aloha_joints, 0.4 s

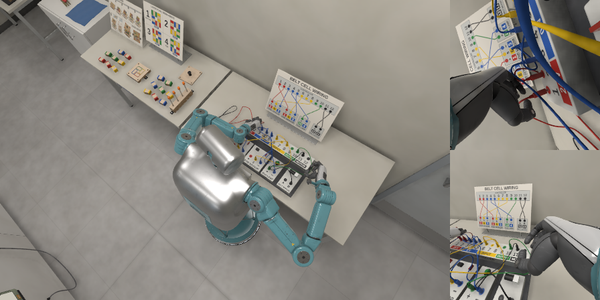R joints -30 61 53 131 98 -60 38, 376 -323 1062, 6 71 -70, 100 -9 0, 9, tips 17 30 106, 18 64 108, 7 44 75. L joints 59 31 -82 122 -9 -95 17, 507 140 927, 56 63 -53, -74 67 0, 8, tips 17 -30 106, 18 -63 108, 6 -43 74. Torso joints 299. Base. Camera -136 -397 2387, 23 34 -91, 62 -77 -13
[1.035, 0.536, -1.431, 2.124, -0.165, -1.665, 0.289, 0.08, 0.017, -0.030, 0.106, 0.018, -0.063, 0.108, 0.006, -0.043, 0.074, -0.531, 1.063, 0.917, 2.291, 1.715, -1.043, 0.659, 0.09, 0.017, 0.030, 0.106, 0.018, 0.064, 0.108, 0.007, 0.044, 0.075, 0.299, 0.000, 0.000, 0.000]

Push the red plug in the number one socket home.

[1.023, 0.546, -1.443, 2.102, -0.180, -1.633, 0.306, 0.09, 0.018, -0.031, 0.106, 0.018, -0.064, 0.107, 0.006, -0.044, 0.074, -0.531, 1.062, 0.917, 2.291, 1.715, -1.043, 0.659, 0.09, 0.017, 0.030, 0.106, 0.018, 0.064, 0.108, 0.007, 0.044, 0.075, 0.299, 0.000, 0.000, 0.000]
